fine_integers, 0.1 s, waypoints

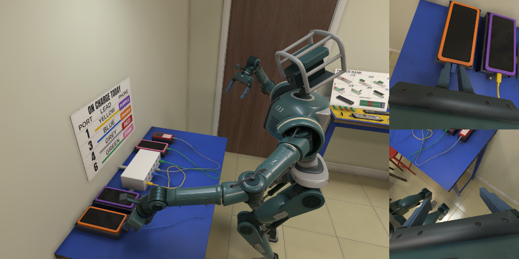R 338 -254 259, 37 44 -82, 77 -64 0, 110. L 629 585 44, 61 2 -79, 2 -100 -1, 18. Base. Camera 289 1053 782, 18 -83 -52, -97 -24 4
33765,-25396,25873,-25122,-11801,-7926,11000,62936,58469,4375,-29575,-251,-10104,1787,0,0,0

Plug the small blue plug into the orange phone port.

33769,-25399,25802,-24971,-11929,-8038,11000,62936,58469,4375,-29605,-235,-10088,1787,-48,-7,0
